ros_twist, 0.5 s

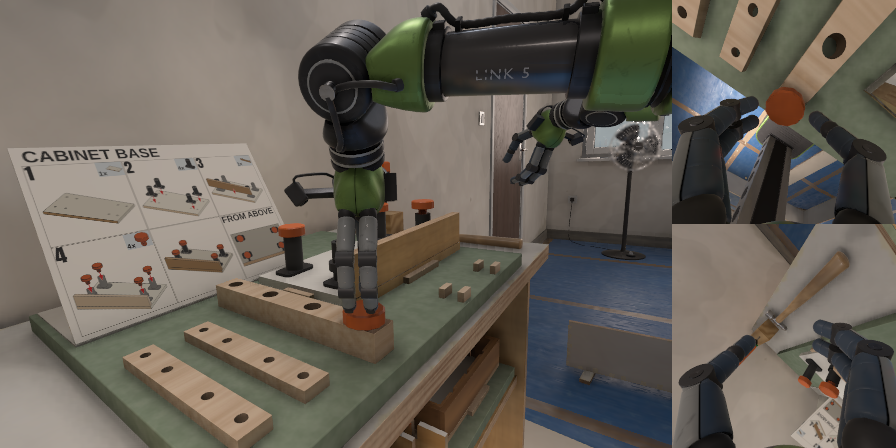R 532 -344 1020, 64 -20 -74, -50 63 -60, 64, tips 0 -41 145, 12 40 147, -12 40 147. L 531 283 922, -7 12 -99, 50 -85 -14, 55, tips 0 37 145, 12 -36 146, -12 -35 147. Base. Camera 287 613 1077, 63 -75 -18, -77 -64 -6

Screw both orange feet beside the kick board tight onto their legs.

right_twist: {linear: {x: 0.113, y: 0.170, z: -0.008}, angular: {x: -0.09, y: 0.78, z: 0.53}}
right_gripper: {position: 0.063}
right_thumb: {thumb_x: 0.000, thumb_y: 0.000, thumb_z: 0.000}
right_index: {index_x: 0.000, index_y: 0.000, index_z: 0.000}
right_middle: {middle_x: 0.000, middle_y: 0.000, middle_z: 0.000}
left_twist: {linear: {x: 0.002, y: 0.000, z: -0.027}, angular: {x: 0.00, y: -0.01, z: -0.02}}
left_gripper: {position: 0.040}
left_thumb: {thumb_x: 0.000, thumb_y: -0.010, thumb_z: 0.000}
left_index: {index_x: 0.000, index_y: 0.015, index_z: 0.000}
left_middle: {middle_x: 0.000, middle_y: 0.007, middle_z: 0.000}
cmd_vel: {linear: {x: 0.000, y: 0.000}, angular: {z: 0.000}}
